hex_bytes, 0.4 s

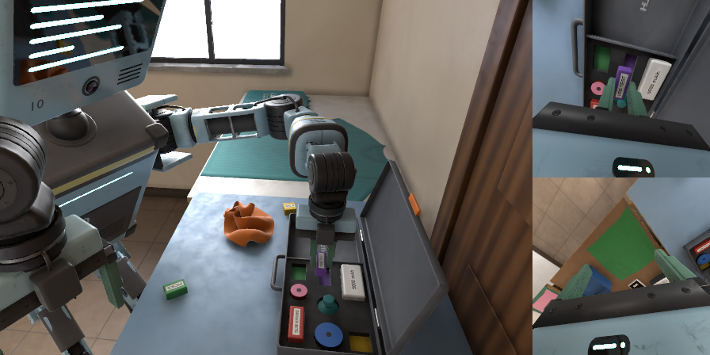R -223 346 256, 0 100 0, 59 0 81, 110. L 112 516 551, 0 100 1, 99 0 -12, 21. Base. Camera 603, 0 50 87, 100 0 0

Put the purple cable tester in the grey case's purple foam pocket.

8008008008008008000008538AE7FD80F8187D9FFF800800800
